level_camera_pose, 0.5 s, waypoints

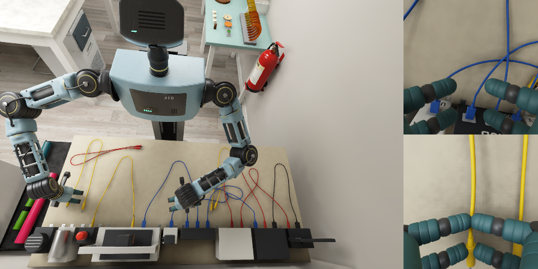R -488 974 132, 0 100 0, 100 0 -8, 0, tips 19 -6 108, 19 7 108, -19 10 108, -19 -10 108. L 34 883 105, 0 100 1, 98 0 22, 26, tips 19 21 109, 19 -21 109, -19 -21 109, -19 22 109. Base. Camera 984, 11 88 46, 99 -13 0
R378743283500600500600500492000t500500500i500500500m500500500r500500500 L509721276500600501598500522026t500500500i500500500m500500500r500500500 B500500500

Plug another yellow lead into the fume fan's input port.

R370737269500600498600500499000t500506495i500491493m500491493r500510493 Lt500501500i500499500
